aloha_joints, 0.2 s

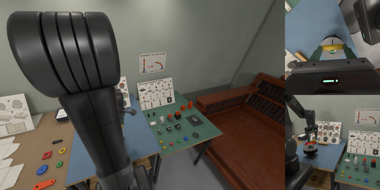R joints -4 11 118 0 51 -61, 343 -45 205, 0 0 -100, -90 43 0, 71. Torso joints 482. Base. Camera -87 -29 740, 77 -27 -58, -33 -94 0
[-0.069, 0.186, 2.063, 0.004, 0.893, -1.057, 0.64, 0.482, 0.000, 0.000, 0.000]

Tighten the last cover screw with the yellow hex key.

[-0.070, 0.185, 2.064, 0.001, 0.891, -1.535, 0.56, 0.482, 0.000, 0.000, 0.000]
